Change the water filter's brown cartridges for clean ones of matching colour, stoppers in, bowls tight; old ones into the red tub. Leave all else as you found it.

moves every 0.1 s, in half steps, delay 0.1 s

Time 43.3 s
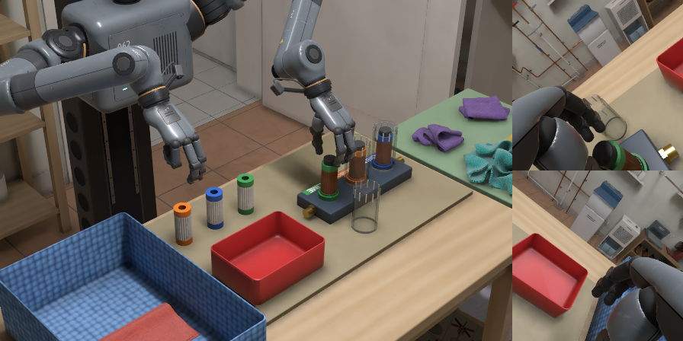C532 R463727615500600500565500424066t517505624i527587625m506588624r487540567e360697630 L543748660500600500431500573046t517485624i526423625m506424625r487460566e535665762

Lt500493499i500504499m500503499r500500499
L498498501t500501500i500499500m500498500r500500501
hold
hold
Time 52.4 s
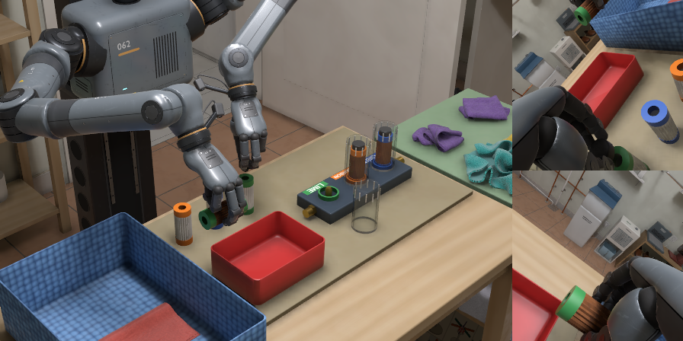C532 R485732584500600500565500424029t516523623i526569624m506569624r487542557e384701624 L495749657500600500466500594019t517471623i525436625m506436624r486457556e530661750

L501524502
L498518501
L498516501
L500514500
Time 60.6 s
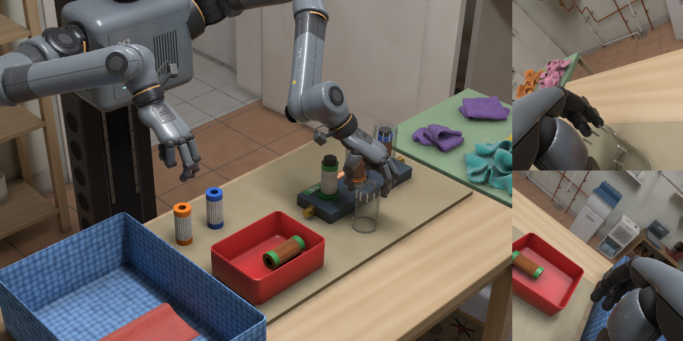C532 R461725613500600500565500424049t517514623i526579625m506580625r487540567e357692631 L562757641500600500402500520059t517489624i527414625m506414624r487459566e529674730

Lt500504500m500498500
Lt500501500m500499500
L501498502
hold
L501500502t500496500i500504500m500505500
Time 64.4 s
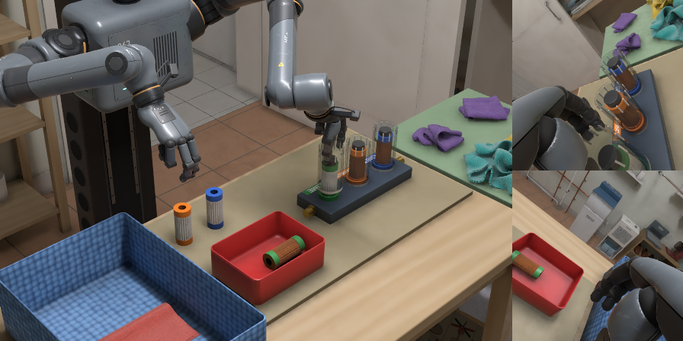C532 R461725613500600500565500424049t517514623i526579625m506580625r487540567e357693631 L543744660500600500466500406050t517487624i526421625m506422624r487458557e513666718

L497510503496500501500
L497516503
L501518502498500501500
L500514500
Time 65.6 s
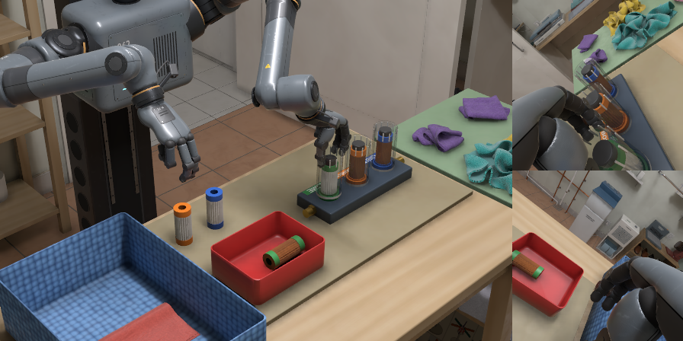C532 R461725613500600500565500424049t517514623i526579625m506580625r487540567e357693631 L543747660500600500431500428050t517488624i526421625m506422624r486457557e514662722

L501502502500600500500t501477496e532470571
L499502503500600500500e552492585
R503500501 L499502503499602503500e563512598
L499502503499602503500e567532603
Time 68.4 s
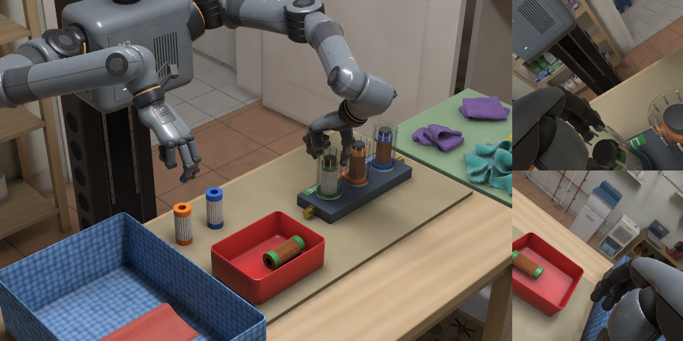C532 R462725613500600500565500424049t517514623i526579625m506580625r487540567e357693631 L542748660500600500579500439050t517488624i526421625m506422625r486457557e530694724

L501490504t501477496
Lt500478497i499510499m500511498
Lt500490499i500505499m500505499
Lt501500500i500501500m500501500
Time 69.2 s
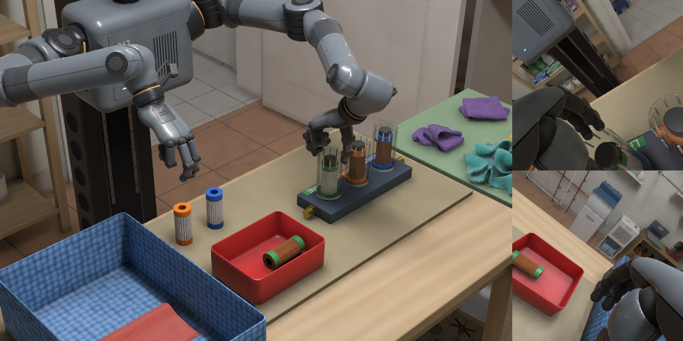C532 R461725613500600500565500424049t517514623i526579625m506580625r487540567e357693631 L542746661500600500580500440055t517491624i527419625m506420625r486457557e529693723

R500500500 L500502500500440500500t500506500i501493500m500492500r500501504e525494538
L501502502500416500500t500505500r500501505
L501500502498404501500t499502500r500501505e544486586
L499500503498400501500r500501505
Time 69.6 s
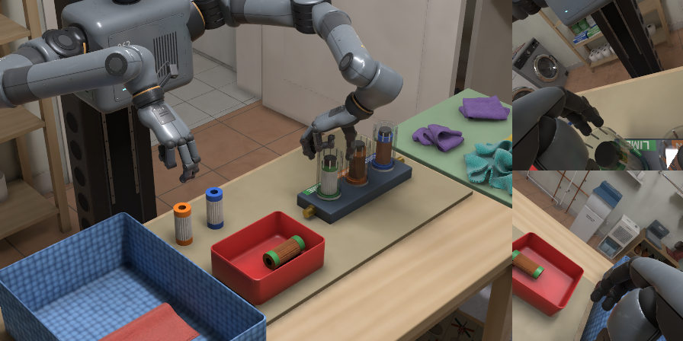C532 R461725613500600500565500424049t517514623i526579625m506580625r487540567e357693631 L542747660501600500599499486067t517496624i527412625m506412625r487458561e534692732

L499500503500398500500t500499500r500501505e530472602
L498500501500398500500t500499500
L498500501498398501500e511462594
L498502501498398501500
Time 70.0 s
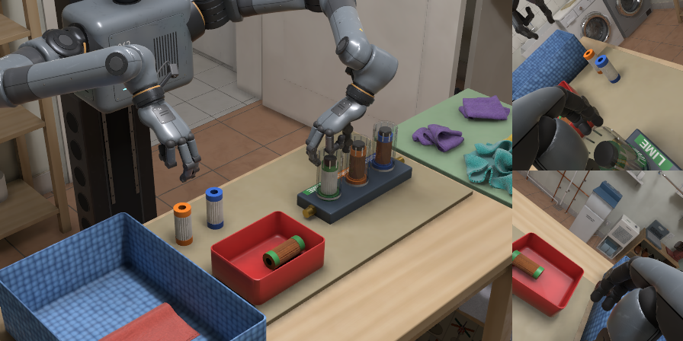C532 R461725613500600500565500424049t517514623i526579625m506580625r487540567e357693631 L542747660501600501586498550067t517496624i527412625m506412625r487459566e541686753

L499500503498406501500
L498500501497418499500e489458549
L497502499497426499500e483448528
L497502499498432501500
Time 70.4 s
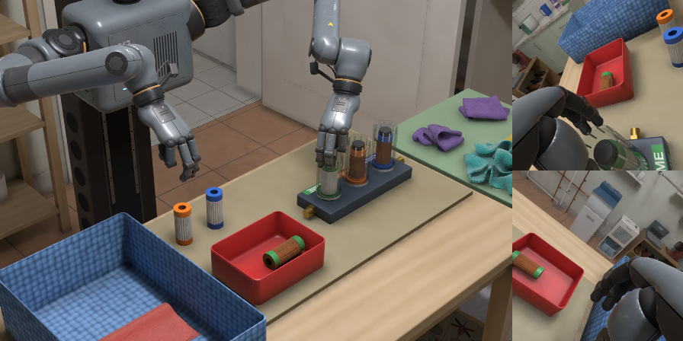C532 R461725613500600500565500424049t517514623i526579625m506580625r487540567e357693631 L543747661501600501526499597067t517495624i527412625m506412625r487459566e540677767

L498500501498434501500e483462506
L499500503500434500500
L499500503500430500500
L500502500500424500500e497492486
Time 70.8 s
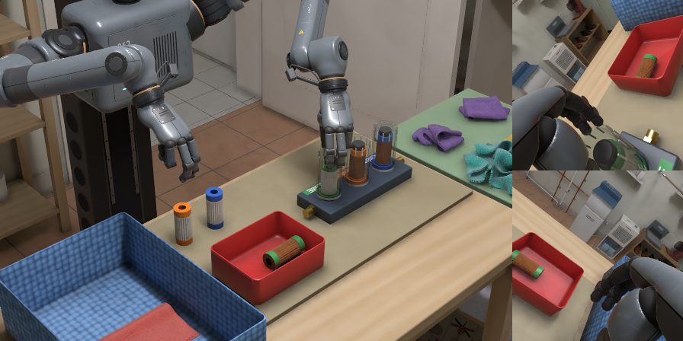C532 R461725613500600500565500424049t517514623i526579625m506580625r487540567e357693631 L542747661500600501476499597067t517495624i527412625m506412625r487459566e536669769

L499502498500418500500
L499500498499410498500
R500500500 L499500498499402498500e487484432
R500500500 L499500498500398500500
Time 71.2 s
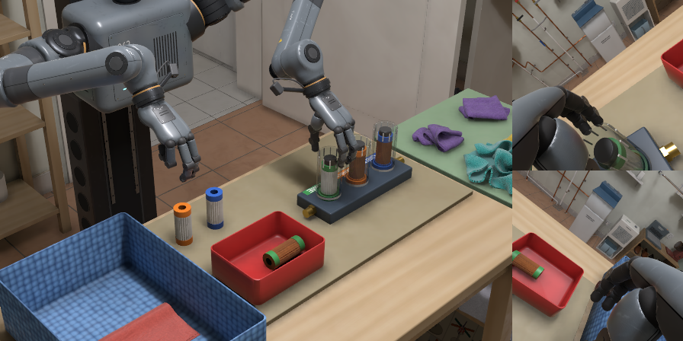C532 R461725613500600500565500424049t517514623i526579625m506580625r487540567e357693631 L543747661500600501422499563067t517495624i527412625m506412625r487459566e536668763

L501500497500398500500
L499502498500398500500e471496408
L500502500502398499500
L501500502502398499500
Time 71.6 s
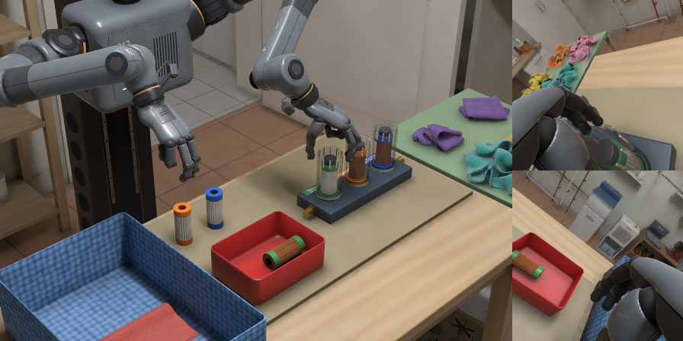C532 R461725613500600500565500424049t517514623i526579625m506580625r487540567e357693631 L543747660500600499400500491067t517495624i527412625m506412625r487459566e531665745

L498502501503398501500e468520422
L498502501501398502500
L498502501501404502500e464518434
L498504501503420501500e454502443
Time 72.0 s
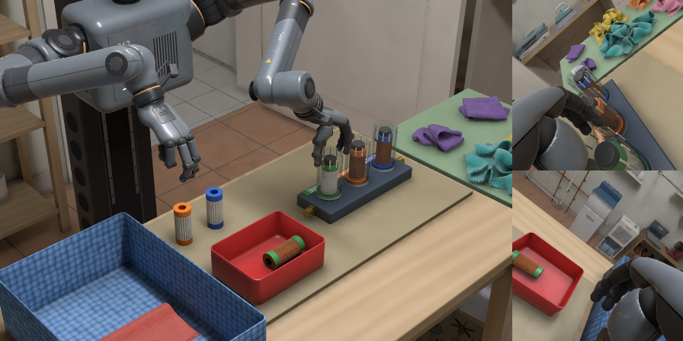C532 R461725613500600500565500424049t517514623i526579625m506580625r487540567e357693631 L543747661500600499435500424067t517495624i527412625m506412625r487459566e525669729

L498500501500442500500e465500458
L500498500500470500500
hold
hold
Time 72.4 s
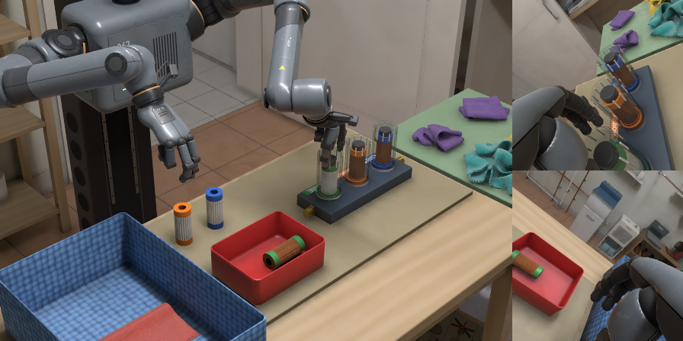C532 R461725613500600500565500424049t517514623i526579625m506580625r487540567e357693631 L543747661500600500465500406067t517495624i527412625m506412625r487459566e518670720

hold
L498500501500500500500
Lt500499500m500501500
L499500498500502500500t500495500i500504500m500505500
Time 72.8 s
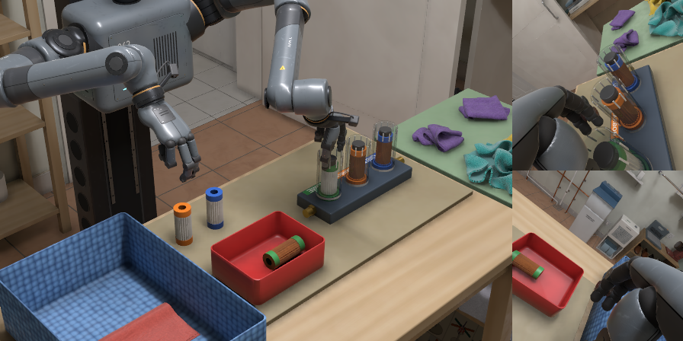C532 R461725613500600500565500424049t517514623i526579625m506580625r487540567e357693631 L543747661500600500466500406067t517495624i527412625m506412625r487459566e518670720

L499502496500506500500
L499502496500508500500t500495500i500504500m500505500
L499502498500506500500t500495500i500504500m500505500
L499500498500506500500i500504500m500505500
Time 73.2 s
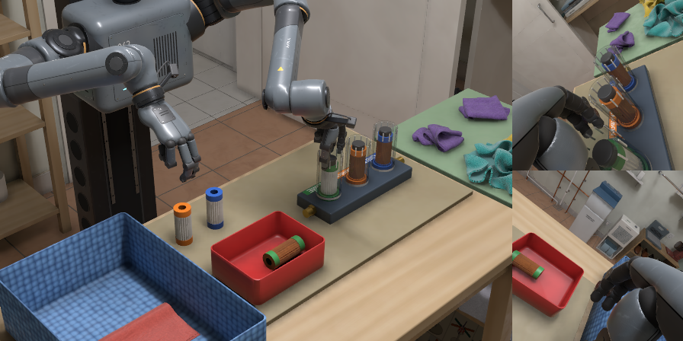C532 R461725613500600500565500424049t517514623i526579625m506580625r487540567e357693631 L542748660500600500462500407058t517491624i527416625m506417625r487459566e518670720

L500500500t500501500i500504500m500505500
L501500502500504500500i500505500m500500499
L500500500500506500500t500497500i500501500m500501500
L499500498500520500500t500487499i500503499m500504499r500500499
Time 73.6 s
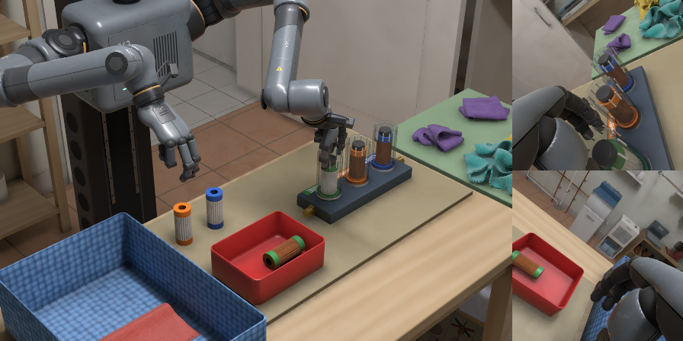C532 R461725613500600500565500424049t517514623i526579625m506580625r487540567e357693631 L543748660500600500459500409054t517491624i527420625m506420624r487459566e518670720

L499500498500540500500t500480498i500506499m500509499r500500497
L500500500498568501500t501478497i499510499m500511498e510466537
L501500502498592501500t501480497r500500497
L499500503500604500500t502479497i499512499m500513497r500500497
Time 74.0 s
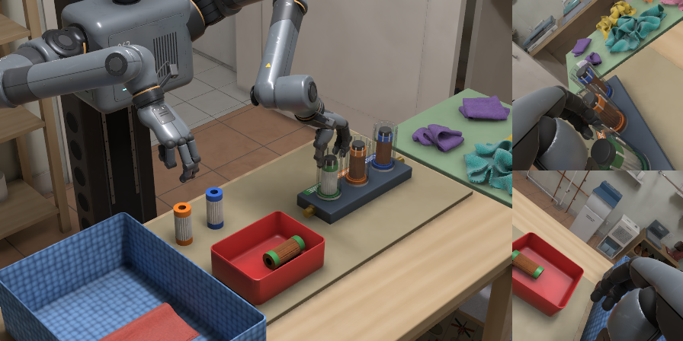C532 R461725613500600500565500424049t517514623i526579625m506580625r487540567e357693631 L542748660500600500433500426051t517487624i527420625m506419625r487459564e520666724

L499500503500606500500e529468577
L499500503498606501500r500500497
L499500503498606501500e535490592
L497500503499606503500r500499497e542514599
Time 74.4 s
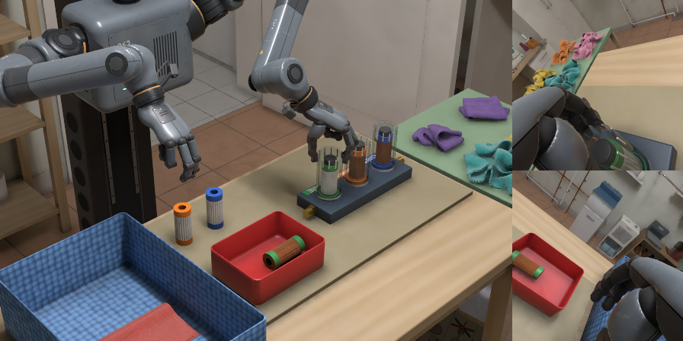C532 R461725613500600500565500424049t517514623i526579625m506580625r487540567e357693631 L543748660500600500400500506051t517487624i527420625m506420625r487459560e526660741

L497500503499606503500
L496498501498606501500
L496498501498604501500r500499498e527536575
L496498501499592503500
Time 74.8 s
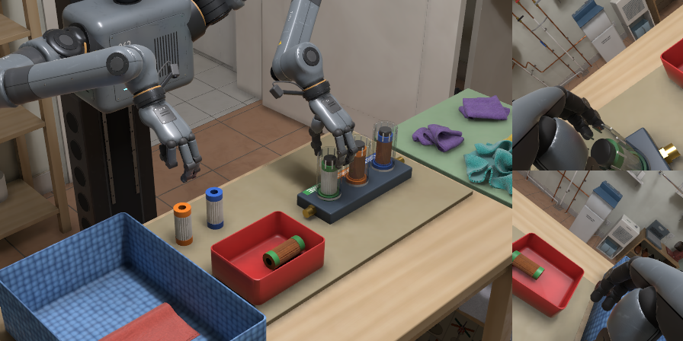C532 R462725613500600500565500424049t517514623i526579625m506580625r487540567e357693631 L543748660500600501436500577050t517486624i527420625m506420625r487458558e534664761

L499500503501574502500
L499500503500566500500
L498498501500562500500e508516505
L498498501501560502500e519540504
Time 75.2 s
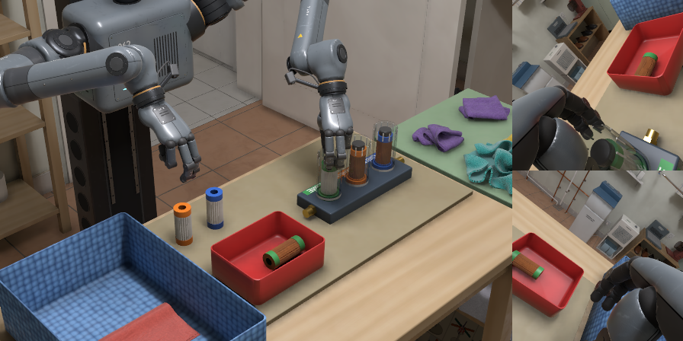C532 R462725613500600500565500424049t517514623i526579625m506580625r487540567e357693631 L543748660501600500482500598050t517486624i527420625m506420625r486458556e536667768

L500498500501562502500e523556500
L501498502501564502500e524564495
L499498503500576500500e524578480
L499498503500592500500
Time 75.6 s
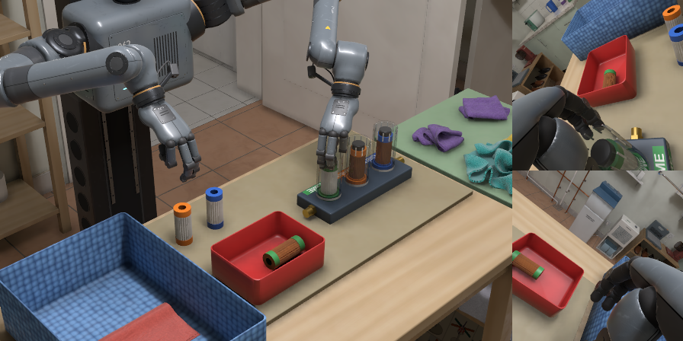C532 R461725613500600500565500424049t517514623i526579625m506580625r487540567e357693631 L543749660501600500535499594050t517487624i527420625m506420625r486458556e540678768

L501498502501602502500
L501498502500606500500
L499498503500608500500
L499498503500608500500e472522393
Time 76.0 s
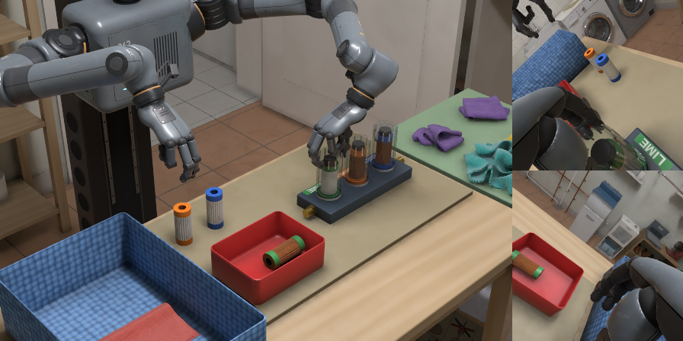C532 R461725613500600500565500424049t517514623i526579625m506580625r487540567e357693631 L542749660500600500590500543050t517487624i527420625m506420625r486458556e542691754

L499500503502608499500e458508392
L499498503501608497500
L499498503501594497500e456502418
L499498503501576497500
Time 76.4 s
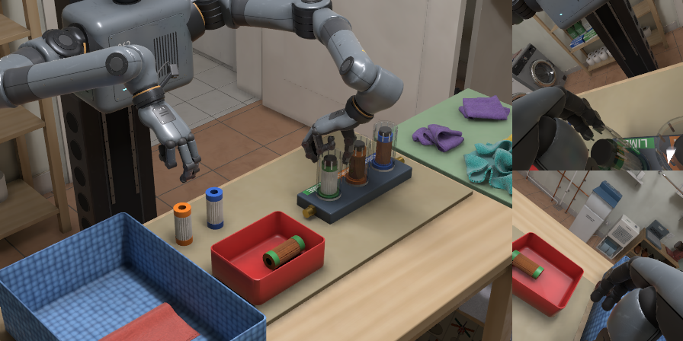C532 R461725613500600500565500424049t517514623i526579625m506580625r487540567e357693631 L542749660499600499593501464050t517488624i526421625m506421625r486458556e535695731

L499498503501548497500
L499498503501520497500
Li499509499m500510498
hold
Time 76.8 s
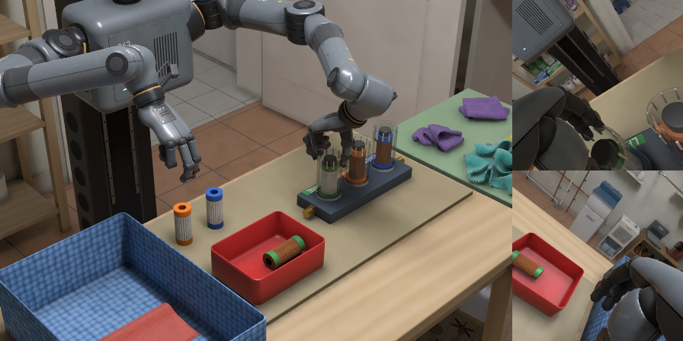C532 R462725613500600500565500424049t517514623i526579625m506580625r487540567e357693631 L542749660499600500579500439050t517488624i526422625m506421625r486458556e530695724

Lt501479497i499508499m500509498
Lt500490499i500504499m500504499
L499496503t500501500i500499500m500500499
L501494502t500501500m500499500
Lt500501500i500498500m500498500e497486499
L500494500t500501500i500497500m500497500
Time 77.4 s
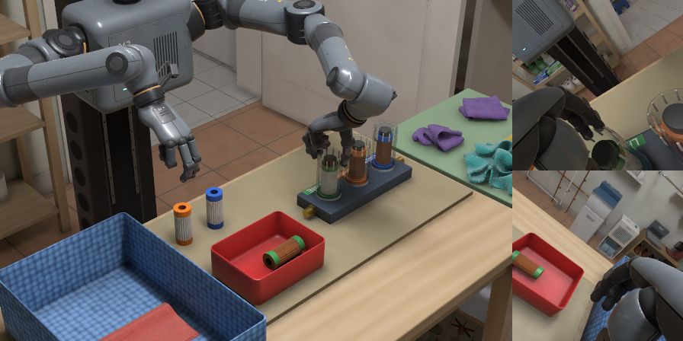C532 R461725613500600500565500424049t517514623i526579625m506580625r487540567e357693631 L542748661500600500579500439055t517491624i527420625m506420625r486458556e530695724

Lt500503500i500496500m500496500
L501498502500486500500t500506500i501492500m500492500r500501505
L503498501500464500500r500503506
L503500501500436500500t500501500m500496500r500502507
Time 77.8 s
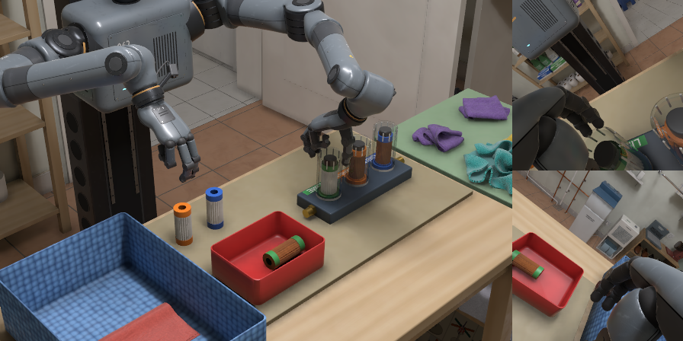C532 R461725613500600500565500424049t517514623i526579625m506580625r487540567e357693631 L542747660500600500584500445065t517496624i527414625m506414625r487459559e530694724

L501500502500414500500r500501506e539490569
L501500504500402500500
R501498502 L500498504500398500500e541480600
L499498503498398501500
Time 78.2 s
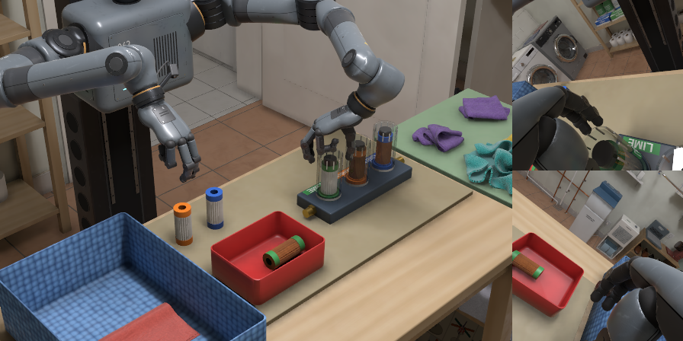C532 R461725613500600500565500424049t517514623i526579625m506580625r487540567e357693631 L542748661501600501600499507068t517496624i527412625m506412625r487460566e537692737

L498498501498398501500e520468604
L498500501498398501500
R497500499 L497500499498400501500e499456582
L497502499500408500500r500500501
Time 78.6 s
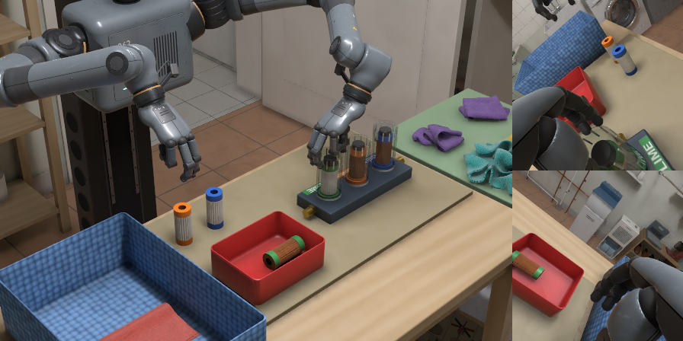C532 R462725613500600500565500424049t517514623i526579625m506580625r487540567e357693631 L542748661500600501566499575068t517496624i527411625m506412625r487460566e542686759

L498500501499420498500
L500500500497426499500e484452532
L498500501497430499500
L498498501498432501500
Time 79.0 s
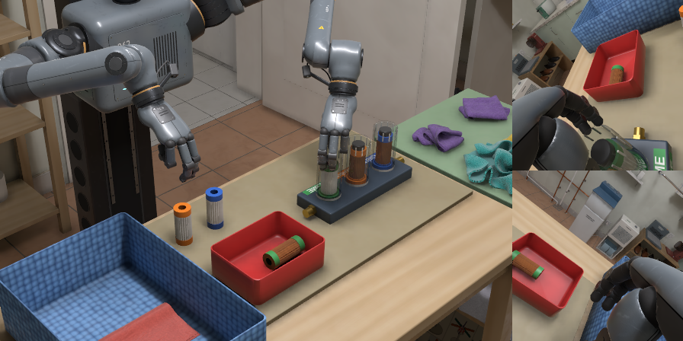C532 R461725613500600500565500424049t517514623i526579625m506580625r487540567e357693631 L543748661500600501512499599068t517495624i527411625m506412625r487460567e539676769

R501500502 L496500501498432501500e499500509
L498500501500426500500
L500500500500418500500
L501500497499410498500
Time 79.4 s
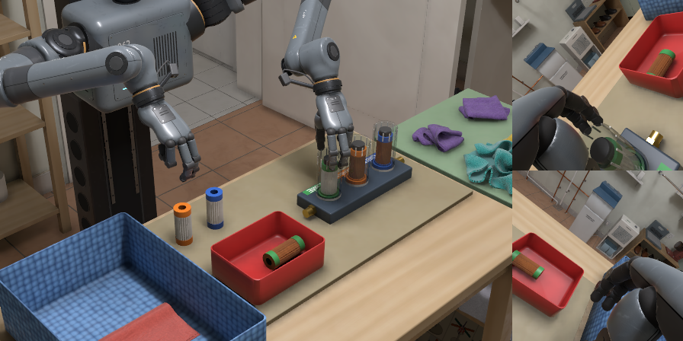C532 R461725613500600500565500424049t517514623i526579625m506580625r487540567e357693631 L542748661500600501458499591068t517495624i527411625m506412625r487460567e538673770

L499500496499402498500
R497500499 L499500496500398500500e490490423
L499500498500400500500
L500500500502398499500
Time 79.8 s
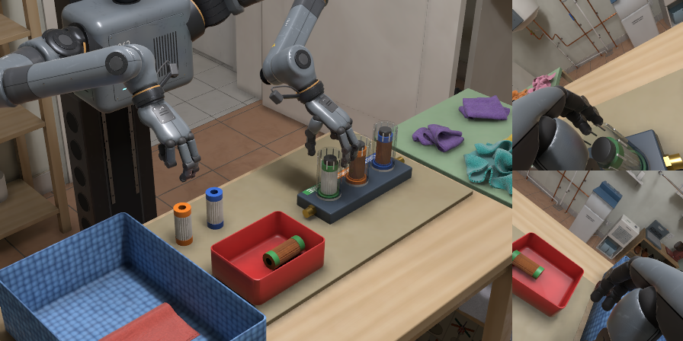C532 R461725613500600500565500424049t517514623i526579625m506580625r487540567e357693631 L542748661499600500408500539068t517495624i527411625m506412625r487460567e538673759

L500502500502398499500e473498407
R502500499 L500502500502398499500
L500500500502398499500
L500502500503398501500e467514425
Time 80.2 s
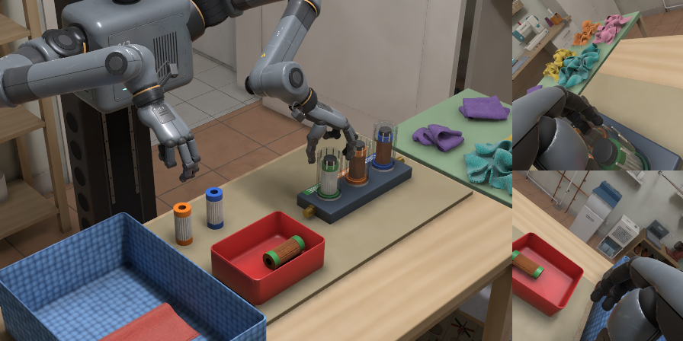C532 R461725613500600500565500424049t517514623i526579625m506580625r487540567e357693631 L542748661500600499404500473068t517495624i527411625m506412625r487460567e533673740

R501500502 L499504503503400501500e452494424
L498502501503410501500e442480432
L498498501500426500500e445478446
L498496501500454500500e463486465
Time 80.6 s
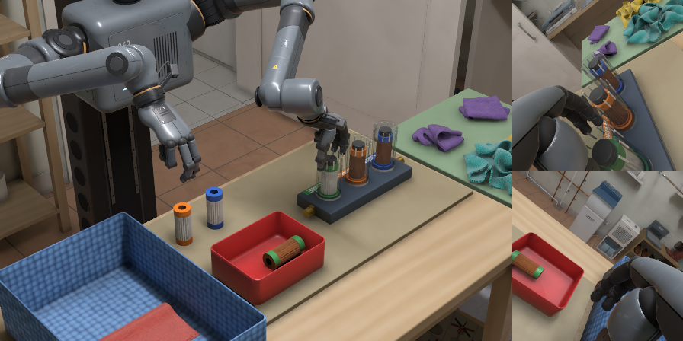C532 R461725613500600500565500424049t517514623i526579625m506580625r487540567e357693631 L542749661500600500453500412068t517495624i527411625m506412625r487460567e524673724

L500498500500482500500
hold
hold
Lm500501500
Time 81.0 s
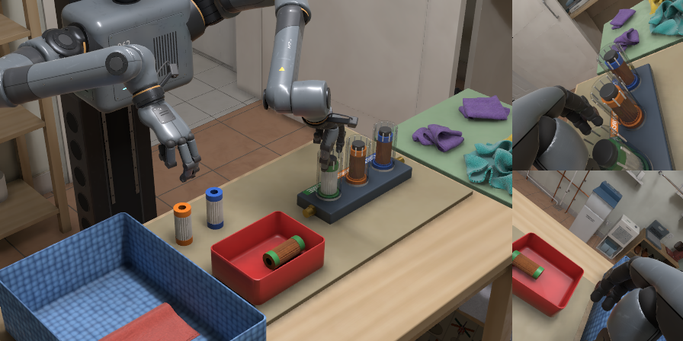C532 R461725613500600500565500424049t517514623i526579625m506580625r487540567e357693631 L542748661500600500466500406068t517495624i527411625m506412625r487460567e519671720

L500500500500504500500t500495500i500504500m500505500
L502500499500508500500e492492497
L502500499500508500500i500504500m500505500e487488494
L501502497500506500500t500501500i500504500m500505500e489492494
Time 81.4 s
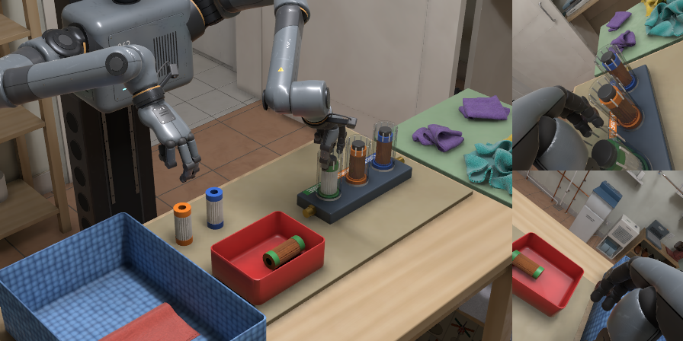C532 R461725613500600500565500424049t517514623i526579625m506580625r487540567e357693631 L543748661500600500463500407061t517492624i527414625m506415625r487460567e518670720

L502502499500506500500i500504500m500505500e495494498
L500500500500506500500i500505500m500505500
L501500502500504500500i500505500m500505500
L500500500500508500500i500505500m500499500
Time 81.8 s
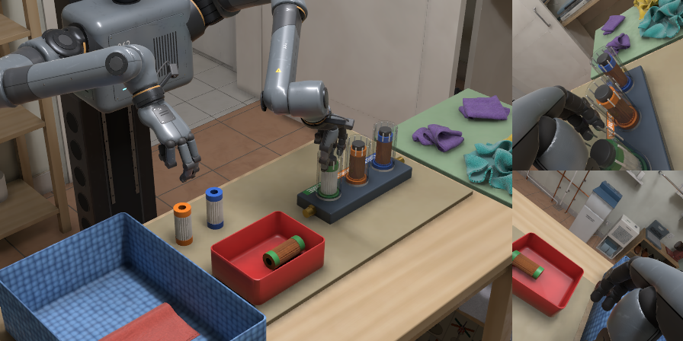C532 R461725613500600500565500424049t517514623i526579625m506580625r487540567e357693631 L543749660500600500459500409056t517493624i527420625m506421625r487460567e517669719

L499500498500526500500t500498500i500501500m500501500
L499500498500548500500t500491500i500503500m500504499r500499498
L499500498500574500500t500484499i500507499m500508498r500500497
R498498501 L500498500498596501500t501479497i499510498m500511497r500500497
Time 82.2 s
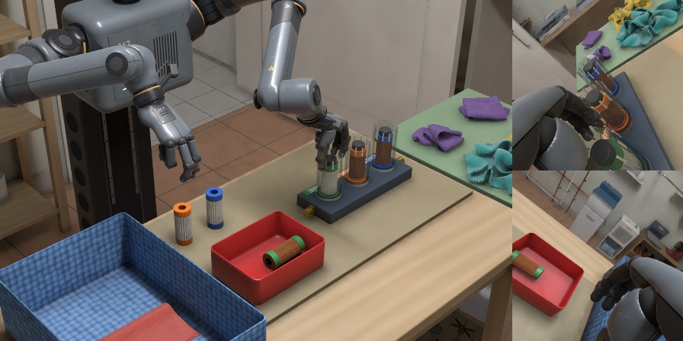C532 R461725613500600500565500424049t517514623i526579625m506580625r487540567e357693631 L543749660500600500436500423052t517490624i526421625m506422625r487460566e518666722

L498498501498606501500r500500497
L498498501500606500500t501479497i499512498m500513497r500500497
R500500500 L498498501500606500500r500500497
R500500500 L499498503499606503500r500500497
